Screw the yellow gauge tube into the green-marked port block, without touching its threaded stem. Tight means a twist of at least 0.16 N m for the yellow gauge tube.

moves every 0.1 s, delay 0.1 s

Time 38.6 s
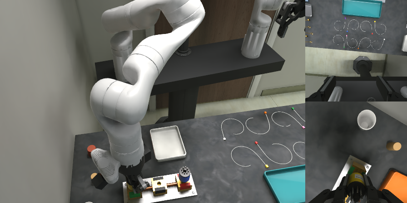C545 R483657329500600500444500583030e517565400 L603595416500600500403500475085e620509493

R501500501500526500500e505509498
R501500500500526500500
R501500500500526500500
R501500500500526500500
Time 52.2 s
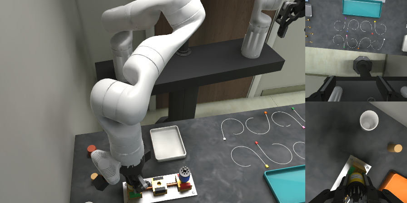C545 R483657329500600500441500581030e517566400 L603595416500600500403500475085e620509493

R501500501500526500500
R501500501500526500500
R501500501500526499500
R501500501500526500500
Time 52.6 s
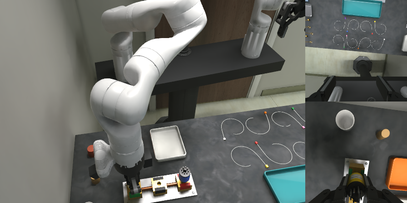C545 R483657329500600500477500597030e518569399 L603595416500600500403500475085e620509493

R501500501500526500500
R501500500500526500500
R501500500500526500500
R501500500500526500500
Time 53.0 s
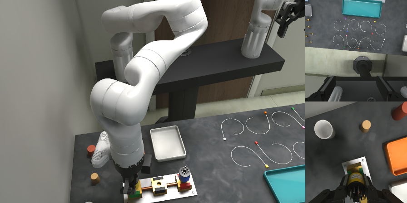C545 R483657330500600500518500598030e519571399 L603595416500600500403500475085e620509493

R501500500500526500500
R501500500500526500500
R501500500500526500500e504508499
R501500500500526500500
